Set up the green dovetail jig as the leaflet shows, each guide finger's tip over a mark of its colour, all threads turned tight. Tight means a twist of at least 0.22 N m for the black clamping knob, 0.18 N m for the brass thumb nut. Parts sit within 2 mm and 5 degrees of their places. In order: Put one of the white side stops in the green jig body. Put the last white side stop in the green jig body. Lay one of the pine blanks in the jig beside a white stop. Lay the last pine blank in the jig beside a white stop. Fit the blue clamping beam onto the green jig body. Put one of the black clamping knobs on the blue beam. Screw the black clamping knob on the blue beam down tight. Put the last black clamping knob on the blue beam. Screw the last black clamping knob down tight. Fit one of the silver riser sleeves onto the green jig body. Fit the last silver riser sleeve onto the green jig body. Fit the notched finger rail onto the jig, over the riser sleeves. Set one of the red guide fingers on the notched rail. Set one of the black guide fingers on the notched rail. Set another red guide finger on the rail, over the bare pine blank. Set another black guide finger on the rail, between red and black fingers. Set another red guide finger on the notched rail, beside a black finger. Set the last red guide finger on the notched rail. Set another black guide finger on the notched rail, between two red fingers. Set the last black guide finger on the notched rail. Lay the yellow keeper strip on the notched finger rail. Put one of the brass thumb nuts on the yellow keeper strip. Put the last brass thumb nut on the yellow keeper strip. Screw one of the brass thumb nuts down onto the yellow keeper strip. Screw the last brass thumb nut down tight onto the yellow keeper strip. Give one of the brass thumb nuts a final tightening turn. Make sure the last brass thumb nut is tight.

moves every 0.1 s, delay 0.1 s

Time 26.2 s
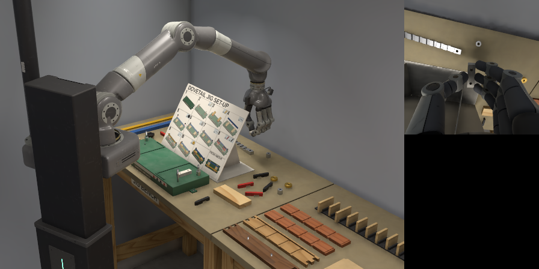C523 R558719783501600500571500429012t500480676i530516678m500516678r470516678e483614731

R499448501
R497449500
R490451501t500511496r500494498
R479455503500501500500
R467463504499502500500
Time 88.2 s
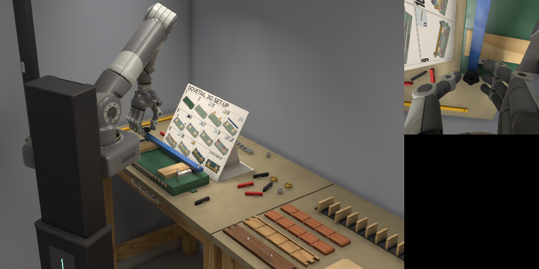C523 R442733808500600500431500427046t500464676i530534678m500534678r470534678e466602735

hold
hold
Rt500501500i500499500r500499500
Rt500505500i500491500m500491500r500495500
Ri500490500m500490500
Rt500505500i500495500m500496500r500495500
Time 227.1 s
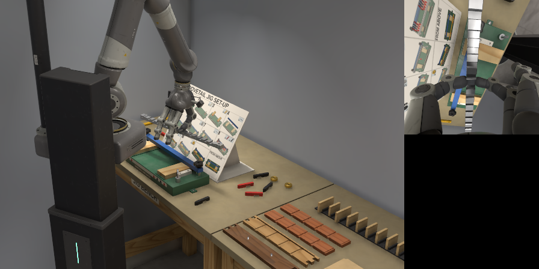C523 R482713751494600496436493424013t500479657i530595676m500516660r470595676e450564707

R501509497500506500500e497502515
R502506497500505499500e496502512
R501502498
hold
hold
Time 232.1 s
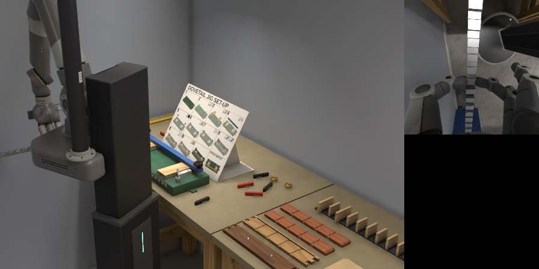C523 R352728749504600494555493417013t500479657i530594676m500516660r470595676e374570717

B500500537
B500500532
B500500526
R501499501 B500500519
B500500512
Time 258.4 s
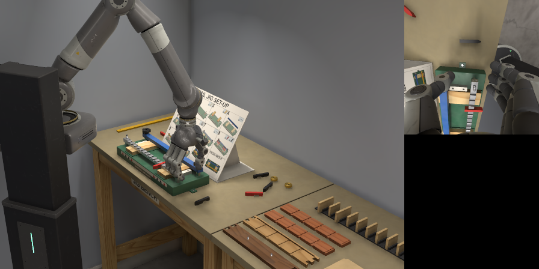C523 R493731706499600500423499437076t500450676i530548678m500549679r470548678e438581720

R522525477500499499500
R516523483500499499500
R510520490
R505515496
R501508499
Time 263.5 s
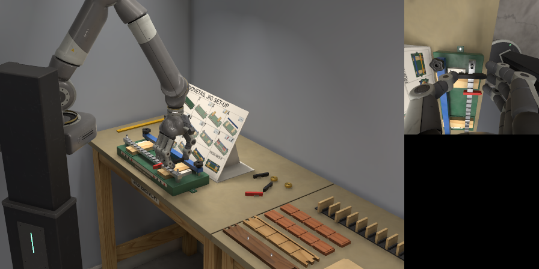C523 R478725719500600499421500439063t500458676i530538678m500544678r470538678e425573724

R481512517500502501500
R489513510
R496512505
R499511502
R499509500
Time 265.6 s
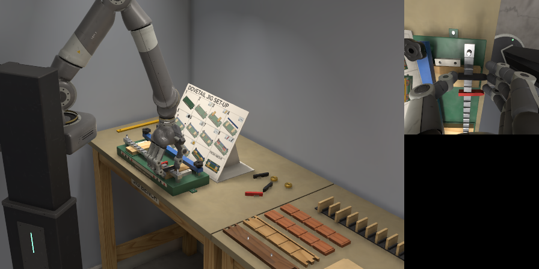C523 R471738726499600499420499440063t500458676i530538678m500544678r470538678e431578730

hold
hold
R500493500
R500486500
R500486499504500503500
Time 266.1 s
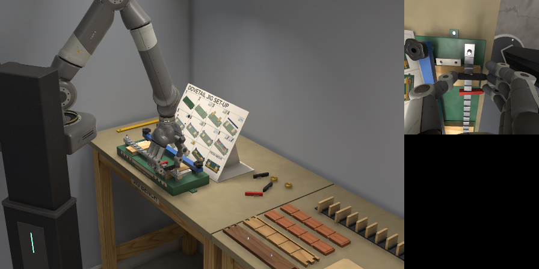C523 R471736726499600499420499440063t500458676i530538678m500544678r470538678e430578730

R500491499508500506500e505497474
R503496497511500509500
R503498497513500510500
R502500498513500510500
R502500498512500509500
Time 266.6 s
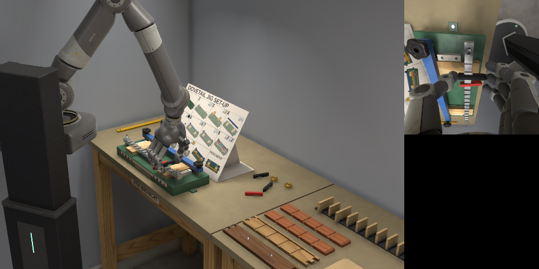C523 R471732726486598516420498440063t500458676i530538678m500544678r470538678e433577718

R502500499510500507500
R501500499508500506500
R500501499506499504500
R501503498504500503500
R501505499503500502500
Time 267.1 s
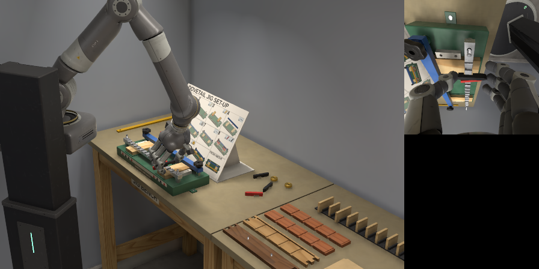C523 R472732725474592531421498439063t500458676i530538678m500544678r470538678e441583710

R500507500
R499505501
hold
hold
hold
R500501500500501500500
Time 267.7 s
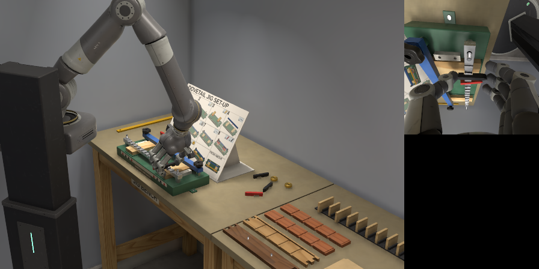C523 R472734725473591532421498439063t500458676i530538678m500544678r470538678e443585708

R500502500499501500500
R500503500
R500504500
R500506500
R499507500
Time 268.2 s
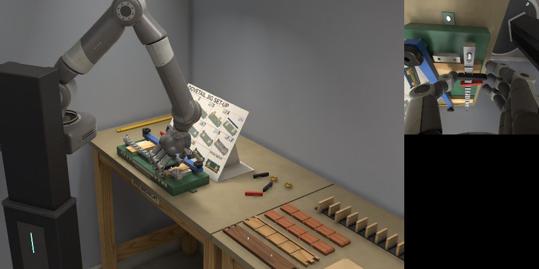C523 R472736725473591532420498440063t500458676i530538678m500544678r470538678e444586709

R500507500
R500506500
R500505500
hold
hold
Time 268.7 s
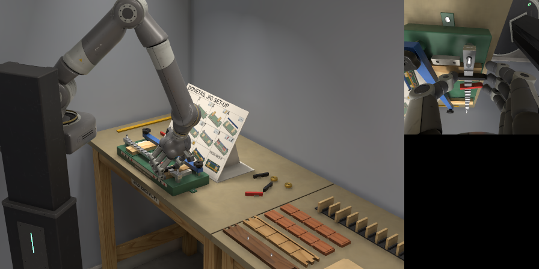C523 R472738725474591533420499440063t500459676i530538678m500545678r470538678e446587708

R500503501
R500503501499501501500
hold
R499503499499500501500
R499503498
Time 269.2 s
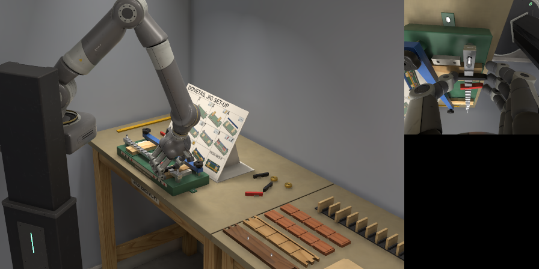C523 R472738725475591533420500440063t500459676i530538678m500545679r470538678e445587708

R499503498
R499503499
R499503500
hold
R501504500
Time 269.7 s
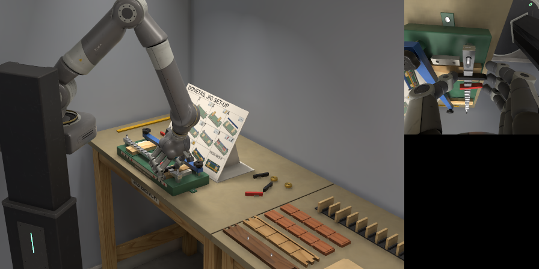C523 R472738725475591533420500440063t500458676i530538678m500544679r470538678e445587707

R502504499
R502504499
R501504500
R500504499
hold
hold
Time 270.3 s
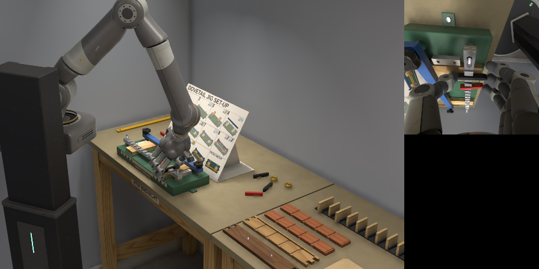C523 R472738725475591533420500439063t500459676i530538678m500545679r470538678e446587707

hold
R500501499
R500498499498500502500
R501498500
R501499501498500501500
R500501500
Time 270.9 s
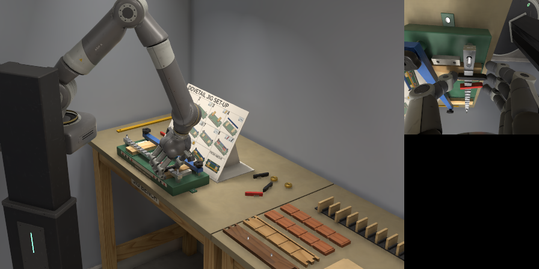C523 R472738725474591532420498439063t500458676i530538678m500545679r470538678e445587708

R500503500
R500504500
R500505500
hold
hold
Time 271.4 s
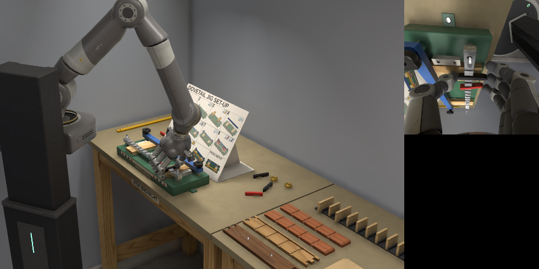C523 R472738725474591532421499439063t500459676i530538678m500545678r470538678e446587709

R499504500
R498503501
R499503500
R500503500
R501503499
R501503498
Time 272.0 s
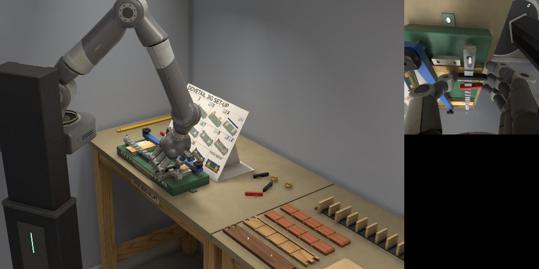C523 R472738725474591532420499439063t500458676i530538678m500545678r470538678e445587709

R500504498
R499504498e502502498
hold
R500504500
R501504501
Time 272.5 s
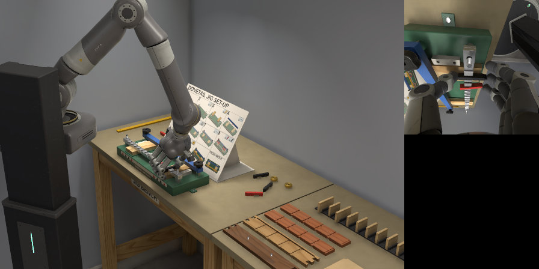C523 R472738725474591532421499439063t500458676i530538678m500544679r470538678e445587708

R501504501
hold
R500504499
R499504499
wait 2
R500501500
R499499500498499502500
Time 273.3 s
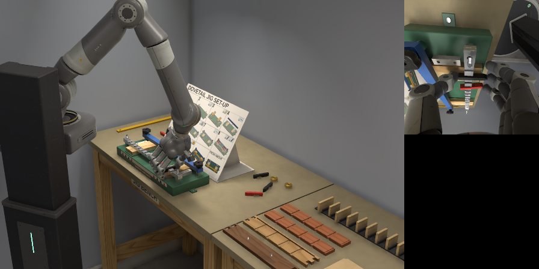C523 R472738725474591532421499439063t500459676i530538678m500545679r470538678e445587708

R499498500498499501500
R500499501
R500501501
R500503500
R500504500
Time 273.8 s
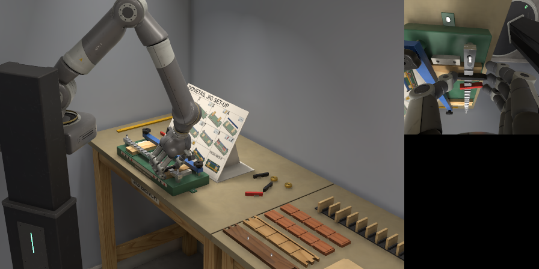C523 R472738726473592530421497439063t500458676i530538678m500544678r470538678e445587710

R500505500
hold
hold
R499504500
R498503500
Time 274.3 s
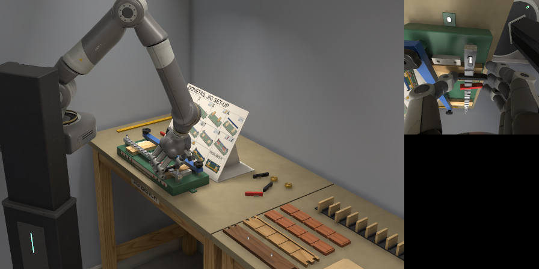C523 R472738726474592531421498438063t500459676i530538678m500545678r470538678e445587709

R499503500
R500503500
R501503499
R502503499
R501504498
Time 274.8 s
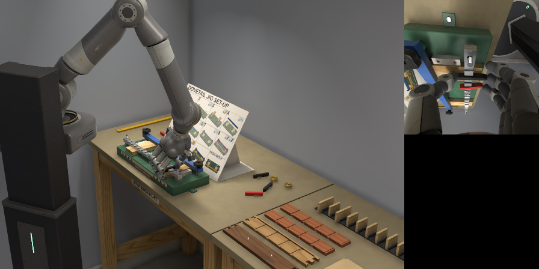C523 R472738725474592531421498438063t500458676i530538678m500545678r470538678e445587709

R499504498
R499504499
R500504500
R500504501
R501504502
R500504501
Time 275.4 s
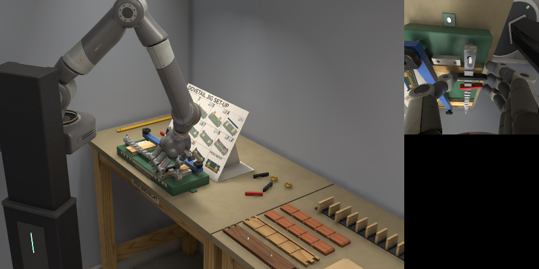C523 R472738725474592531421499438063t500458676i530538678m500545678r470538678e445587709

R499504500
hold
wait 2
R500502500
R500499500
hold
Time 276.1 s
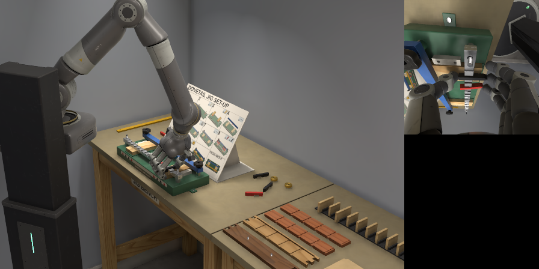C523 R472738725474592531421498439064t500458676i530538678m500545679r470538678e445587709

R501499501500500501500
R500501500
R500503500
R500504500
R500505500
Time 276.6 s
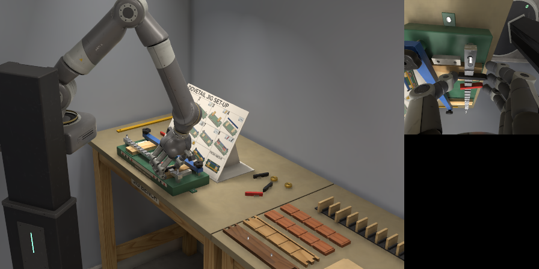C523 R472738726473591531421498438063t500458676i530538678m500545679r470538678e446587709

hold
hold
R500504499
R500503497
R500503498
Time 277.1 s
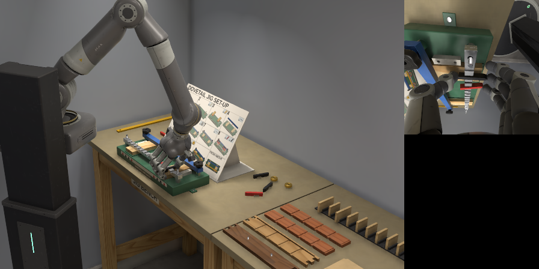C523 R472738725474591531421499438063t500458676i530538678m500545679r470538678e446587709

R500503500499501501500
R500503501
R501503502
R501503501
R502503499
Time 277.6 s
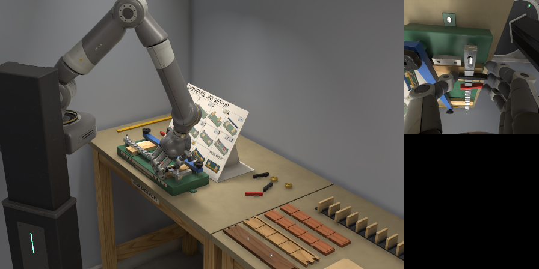C523 R472738726474591531421499439063t500459676i530538678m500546679r470538678e446587709

R501504499
R499504500
R498504500
R498504500
hold
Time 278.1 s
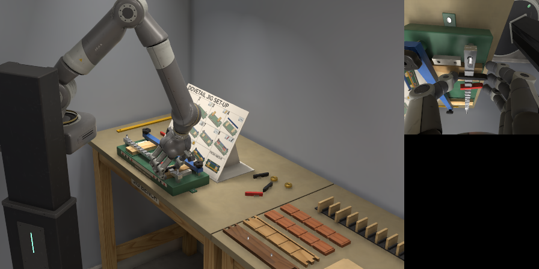C523 R472738725474591532421499439063t500459676i530538678m500545679r470538678e445587709

R500504500
hold
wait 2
Rm500498500
Rm500499500
Rt500498500i500502500m500502500r500502500
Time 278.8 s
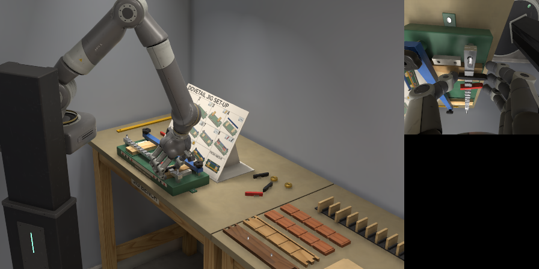C523 R472738725474591532421499439063t500459676i530538678m500545679r470538678e446587709

Rt500497500i500503500m500503500r500503500
Rt500495500i500505500m500504500r500505500
Rt500490500i500509500m500506499r500508500
Rt500488500m500503499r500507500
Rt500487501m500499500
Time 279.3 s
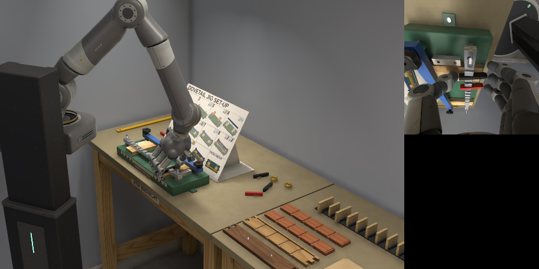C523 R472738725474591532421499439069t500458675i530543678m500550678r470543678e446587709

Rt500488501m500497500
Rt500489501
R500499502499499501500t500490501
R499491504499498500500
R494483512500492498500t500500501
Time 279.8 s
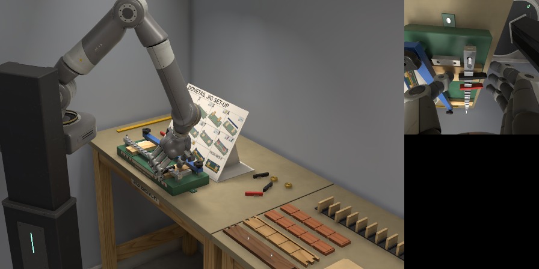C523 R472738725474591531421499439080t500446676i530548678m500549678r470548678e445587709

R487480523502484494500t500505500e479482506
R483483535503477490500t500506500e475480508
R480486542503471488500e475482513
R478488545503469488500
R478489545502468488500
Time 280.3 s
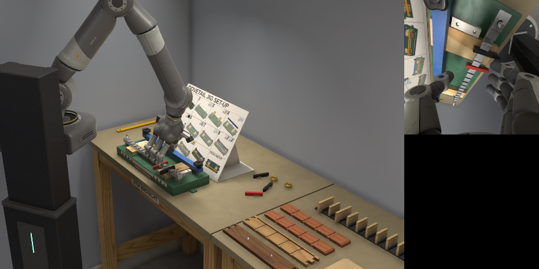C523 R465729740477594526448511415078t500448676i530548678m500549678r470548678e434578714

R478489544502468488500
R478489545502468489500
R479490546501468490500
R482492548501468491500
R485496549501467492500
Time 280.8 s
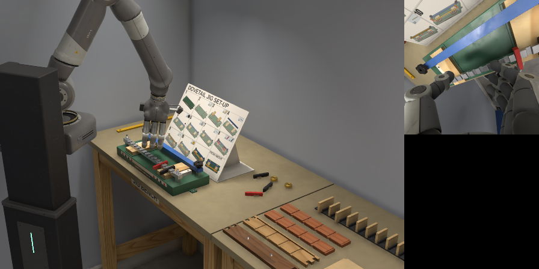C523 R453723765485597517511519402077t500448676i530548678m500549678r470548678e421571724

R489499550502467493500e503505519
R492502550502468494500e508509520
R495504550502468495500e510512523
R495504551502468495500e510514525
R495504550502468495500e509515526
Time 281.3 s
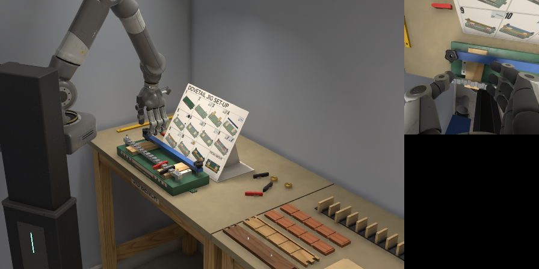C523 R447723793489599511569515430077t500449676i530548678m500549678r470548678e422575737

R496505550502468495500e509516527
R496505550501469495500e509518527
R496505551501469495500
R496505550501468495500
R500506549501469496500
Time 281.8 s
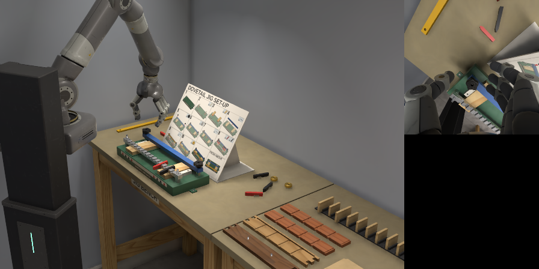C523 R445726821493599507598508484077t500449676i530548678m500549678r470548678e427585752

R507509548500471497500
R517512544500475497500
R526515540500480497500
R531517535500483497500
R534518532500485497500
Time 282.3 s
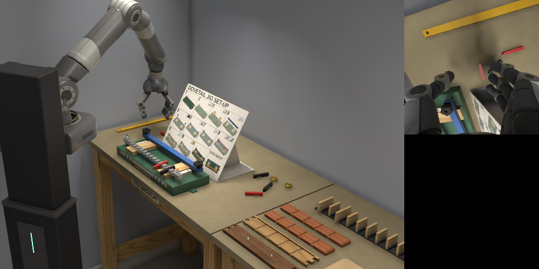C523 R451731847496600504593503536077t500449676i530548678m500549678r470548678e433603769

R535518531499486497500
R534517529499487498500
R530516527500489498500
R526515522500490498500
R518514516500493498500
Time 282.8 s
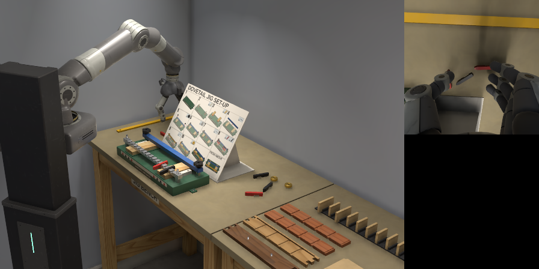C523 R469741864498600500580501560077t500449676i530548678m500549678r470548678e437628781

R511513510500496499500
R505509505501498499500
R503504502
hold
R500500500500500500500
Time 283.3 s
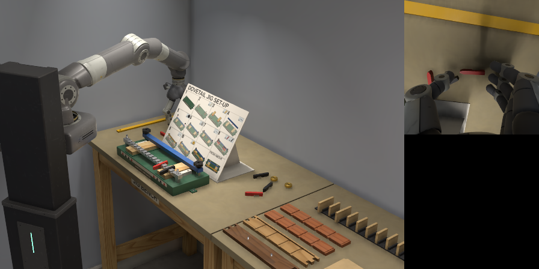C523 R474747869500600500575500566077t500449676i530548678m500549678r470548678e436641786

hold
hold
R500506500
R500512500
R500513500
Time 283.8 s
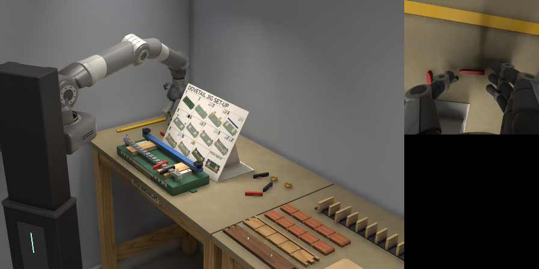C523 R475748869500600500575500566077t500449676i530548678m500549678r470548678e436642786

R500509500
R500507499
R500505500
hold
R500501500
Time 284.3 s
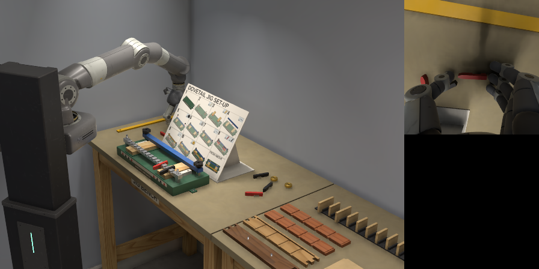C523 R475753869500600500575500566076t500449676i530548678m500548678r470548678e436645787

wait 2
Rt500505500i500495501m500495501r500495501
hold
Rt500505500i500495500m500495500r500495500
Rt500505500i500495500m500495500r500496500
Rt500502500i500498500m500499500r500499500
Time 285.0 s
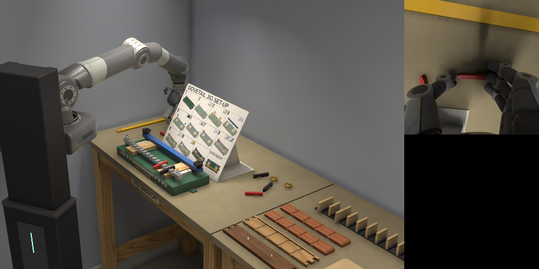C523 R475753869500600500575500566068t500453676i530543678m500545678r470543678e436645787

Rt500511498i500494499m500494499r500494499
Rt500518496i500491498m500490498r500490498
Rt500516497r500491499
R499500500t500510499i500495500
R500496500t500505500i500499501m500490500r500499501
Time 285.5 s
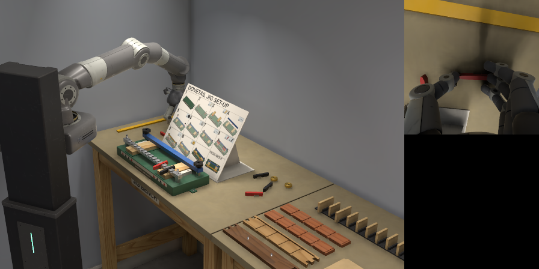C523 R474753869500600500575500566061t500461675i530534676m500545678r470534677e436645787

R500493500t500502500i500502501m500491500r500502501e503497497
R500491500t500501500m500492500r500503501
R500491500t500501500i500503500r500503500
R500491500t500501500m500494499
R500492500t500501500i500502500r500502500
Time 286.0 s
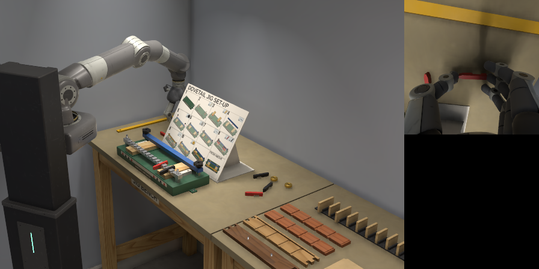C523 R474749869500600500575500566062t500459676i530536677m500544678r470536678e437643786

R500494499t500500499
R500497500t500501500i500501501
Rt500501500m500496500
Ri500501500r500501500
hold
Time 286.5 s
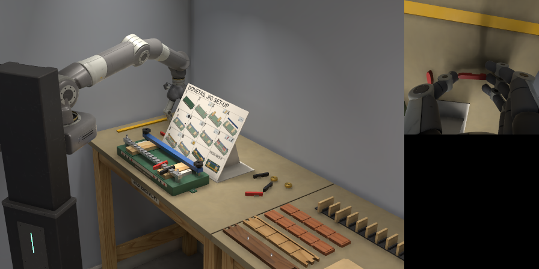C523 R475747869500600500575500566063t500456676i530538678m500543678r470537678e437641785

hold
hold
R493491494
R486481487
R478476479
R472477473500501500500
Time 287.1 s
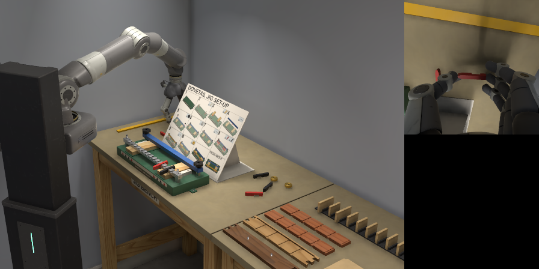C523 R470742865500600500575500566063t500456676i530538678m500543678r470538678e437633783

R467476471
R465475469499501501500
R465476468499501501500
R467478466499501501500e489460475
R469483462499502501500e490463473
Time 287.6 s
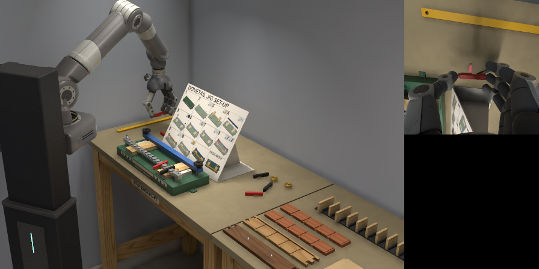C523 R452729848500600501576499565063t500456676i530538678m500543678r470538678e432605771

R472487457e489466473
R476493454499501501500e488470473
R479497452500501501500e489474474
R482500451e489476474
R484500450499502500500e489479475
